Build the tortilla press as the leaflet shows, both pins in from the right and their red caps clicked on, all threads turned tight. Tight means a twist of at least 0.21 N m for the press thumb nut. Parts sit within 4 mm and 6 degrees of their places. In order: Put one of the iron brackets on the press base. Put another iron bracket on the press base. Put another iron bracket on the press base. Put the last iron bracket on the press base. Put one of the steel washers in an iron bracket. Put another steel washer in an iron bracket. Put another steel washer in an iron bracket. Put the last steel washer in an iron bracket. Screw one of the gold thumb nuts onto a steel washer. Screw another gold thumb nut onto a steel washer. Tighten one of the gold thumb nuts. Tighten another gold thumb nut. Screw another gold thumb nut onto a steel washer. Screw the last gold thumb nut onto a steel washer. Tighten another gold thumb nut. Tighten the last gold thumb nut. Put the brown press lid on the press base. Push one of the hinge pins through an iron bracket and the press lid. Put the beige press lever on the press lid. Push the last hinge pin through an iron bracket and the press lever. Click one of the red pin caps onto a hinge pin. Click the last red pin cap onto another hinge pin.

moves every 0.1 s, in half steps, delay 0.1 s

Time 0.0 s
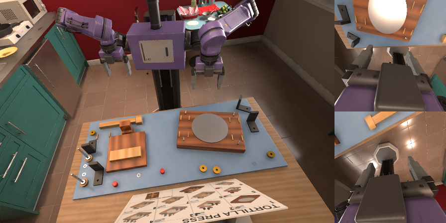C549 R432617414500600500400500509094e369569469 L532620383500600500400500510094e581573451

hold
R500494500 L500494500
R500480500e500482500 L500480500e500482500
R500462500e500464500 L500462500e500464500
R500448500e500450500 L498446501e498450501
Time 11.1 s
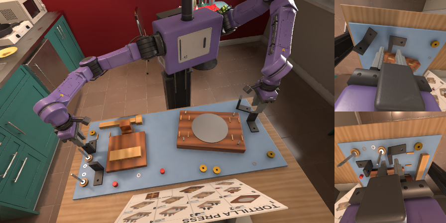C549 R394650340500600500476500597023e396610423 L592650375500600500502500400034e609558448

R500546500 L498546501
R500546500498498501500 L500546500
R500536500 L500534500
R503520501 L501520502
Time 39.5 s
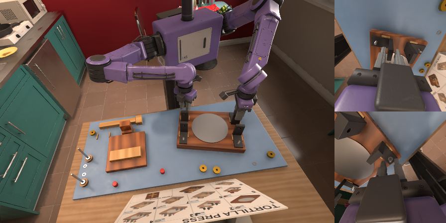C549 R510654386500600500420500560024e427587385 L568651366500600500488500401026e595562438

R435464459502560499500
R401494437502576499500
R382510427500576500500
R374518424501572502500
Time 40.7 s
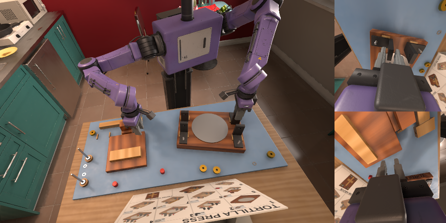C549 R453652351502600500522499597024e399607415 L568651366500600499488500401026e595562438

R374528422500560504500
R374530422499562503500
R374532422499564503500
R374532422499564503500
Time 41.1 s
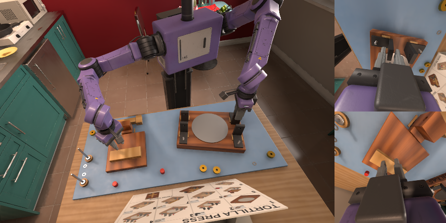C549 R427658334501600501562499578024e400606413 L568651366500600499488500401026e595562438

R374532422499566503500
R374534424499570503500
R378538427499574503500e554470422
R402536441497570503500e556488427
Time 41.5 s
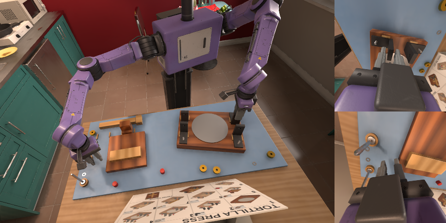C549 R407663322501600501587498550024e404601405 L568651366500600499488499401026e595562438

R435534459497558503500
R466528479497536503500
R486522491499516503500
R495514498
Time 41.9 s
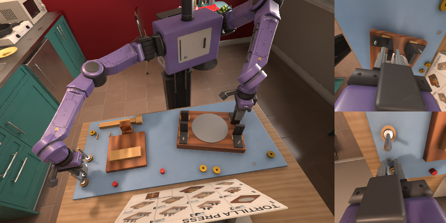C549 R393670313501600500599499513024e414600393 L568651366500600500488500401026e595562438

hold
hold
hold
hold
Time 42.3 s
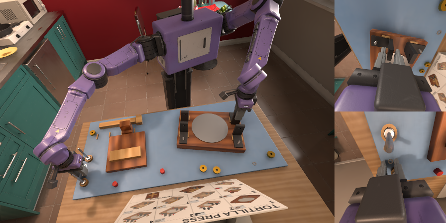C549 R393672313500600500599500512024e415601393 L568651366500600500488500401026e595562438

R503508501
R502518499
R502520499
R502514499
R500506500
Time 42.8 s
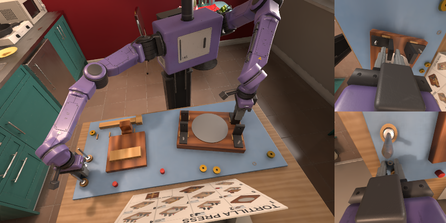C549 R393674313500600500599500513024e415602392 L568651366500600500488500401026e595562438

hold
R499502503501500502476
hold
R500502500500500500500
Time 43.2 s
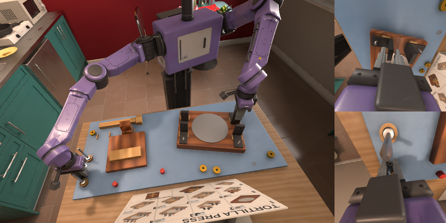C549 R393675313500600500599500513014e415602392 L568651366500600500488500401026e595562438

hold
hold
hold
R505470502500494500500 L501472502
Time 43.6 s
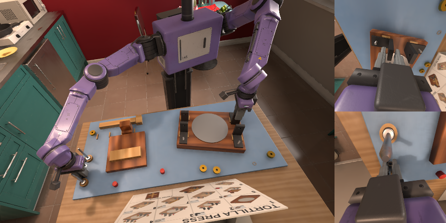C549 R393675313500600500599500513014e415602392 L568651366500600500488500401026e595562438

R515440505500488500500 L510448509
R543414518500478500500 L540444536
R574410532500472500500 L571464569e560454563
R604418542500470500500 L596482588e577458578
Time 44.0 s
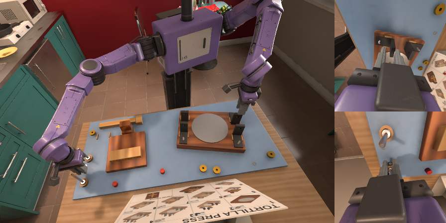C549 R399662316500600500597500525014e409598399 L574643372501600499488499401026e600555445

R620432544500472500500 L604492593e579466583
R627448546502472499500 L604500593e574476587
R629458545502474499500 L601502590e571482591
R630466549502474499500 L599504591e566490593
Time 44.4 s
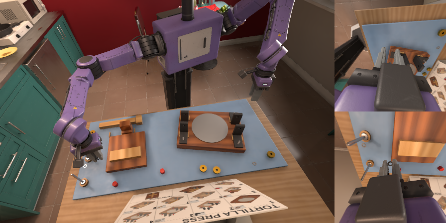C549 R422651324499600499591501542014e404600406 L593642389500600499488499401026e615550462

R631470551502476499500 L598502589e559496593
R633474552502476499500 L586502579e549502582
R633476550502476499500 L566502560
R633482550501476497500 L539502534
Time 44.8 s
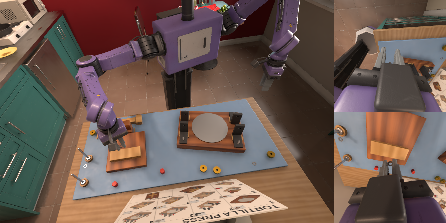C549 R447645333499600499583502555014e404598405 L609642404500600499488499401026e624550478

R632484548501476497500 L516500513502500499500
R633488550501476497500
R634488549502476499500e537468458
R635490551502476499500
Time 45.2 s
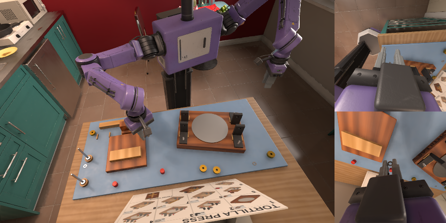C549 R468643341499600499575501566014e408594401 L611642405500600499488499401026e625550480

R638490552502476499500
R637492550501478497500
R635494551501478497500
R635498551501476497500
